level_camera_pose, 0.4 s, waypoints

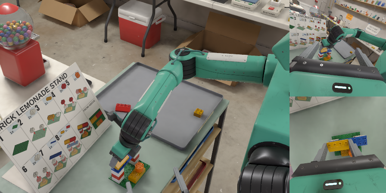R -81 923 758, -30 94 18, 55 1 84, 62. L 25 701 505, -21 7 98, 95 -21 22, 110. Camera 1029, 0 65 76, 100 -1 0
R480731440470594518555501584062 L506675376479507598595479522110

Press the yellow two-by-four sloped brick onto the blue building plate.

R480732440469593518555501584052
